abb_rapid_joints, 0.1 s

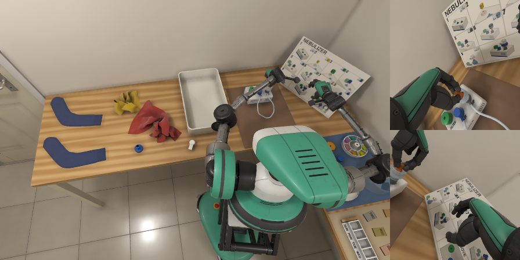R joints 73 73 -59 111 46 -47 37, 619 -309 1014, 44 -6 -90, 89 17 42, 46, tips 15 16 124, 24 77 125, 6 77 125, -10 40 66, -21 39 59. L joints 91 -1 -64 58 42 -77 41, 665 -85 1002, 5 0 -100, -98 20 -5, 4, tips 14 -35 124, 24 -54 125, 6 -55 125, -10 -43 56, -22 -42 51. Torso joints 220. Base. Camera -221 299 1997, 47 3 -88, 9 -100 1
T_ROB_R: MoveAbsJ [73.0,73.0,-59.1,110.5,45.7,-47.1,37.0], vmax, fine, tool0;
T_ROB_R: g_MoveTo 46.3;
T_ROB_R: Set_thumb [15.1,16.1,124.1];
T_ROB_R: Set_index [23.7,77.4,125.2];
T_ROB_R: Set_middle [5.8,77.4,125.2];
T_ROB_R: Set_ring [-9.5,40.1,66.1];
T_ROB_R: Set_little [-20.9,39.3,59.4];
T_ROB_L: MoveAbsJ [90.7,-0.8,-64.5,57.9,42.0,-76.6,41.1], vmax, fine, tool0;
T_ROB_L: g_MoveTo 4.0;
T_ROB_L: Set_thumb [14.0,-35.4,123.8];
T_ROB_L: Set_index [23.8,-53.8,124.7];
T_ROB_L: Set_middle [6.3,-55.1,125.0];
T_ROB_L: Set_ring [-9.9,-43.0,55.9];
T_ROB_L: Set_little [-21.9,-42.3,50.9];
Set_torso [219.7];
Set_base [0.0,0.0,0.0];

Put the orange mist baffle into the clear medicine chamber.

T_ROB_R: g_MoveTo 46.2;
T_ROB_R: Set_thumb [15.1,16.3,124.1];
T_ROB_R: Set_index [23.7,77.3,125.2];
T_ROB_R: Set_middle [5.8,77.2,125.2];
T_ROB_R: Set_ring [-9.5,40.2,65.4];
T_ROB_R: Set_little [-20.7,39.6,59.4];
T_ROB_L: MoveAbsJ [90.1,-0.6,-64.6,58.1,41.7,-76.2,41.2], vmax, fine, tool0;
T_ROB_L: g_MoveTo 0.0;
T_ROB_L: Set_thumb [13.4,-41.8,121.8];
T_ROB_L: Set_index [22.3,-50.1,123.6];
T_ROB_L: Set_middle [6.1,-51.6,123.3];
T_ROB_L: Set_ring [-10.2,-42.4,56.1];
T_ROB_L: Set_little [-21.2,-41.5,51.5];
Set_base [0.0,0.1,0.0];
